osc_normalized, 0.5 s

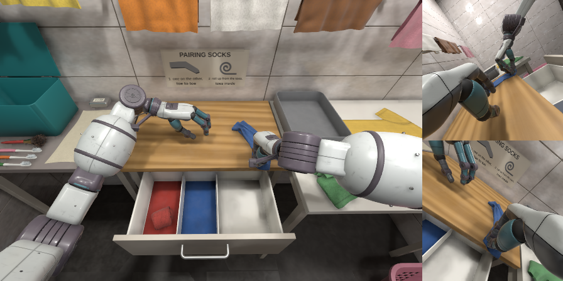R 605 -165 867, 9 0 -100, 99 7 9, 0, tips 20 48 154, 30 59 154, 6 60 154. L 708 47 899, 0 -50 -87, 0 87 -50, 36, tips 21 -30 153, 30 -86 154, 6 -86 154. Base. Head 0 48. Camera 208 1 1410, 67 0 -74, 0 -100 0

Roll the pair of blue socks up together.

[-0.024, -0.004, -0.002, 0.002, 0.071, 0.045, 1.00, -0.002, -0.022, -0.001, 0.001, 0.026, 0.008, -0.001, 0.023, 0.002, 0.000, 0.000, 0.000, 0.000, 0.000, 0.000, 0.39, 0.000, 0.000, 0.000, 0.000, 0.000, 0.000, 0.000, 0.000, 0.000, 0.000, 0.000, 0.000, 0.000, 0.000]
